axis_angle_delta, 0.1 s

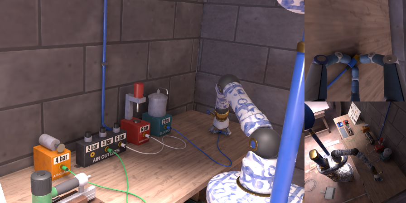R 514 -559 11, 26 -60 -76, -65 -69 33, 26, tips 0 -21 132, 18 10 132, -18 11 132. Base. Camera -313 1124 693, 60 -75 -28, -77 -64 6

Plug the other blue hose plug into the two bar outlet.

position: 0.0 0.0 -0.5; rotation: 0.18 0.85 -0.49 0.1; thumb: 0.0 0.0 0.0; index: 0.0 0.0 0.0; middle: 0.0 0.0 0.0
base: 0.0 0.0 0.0
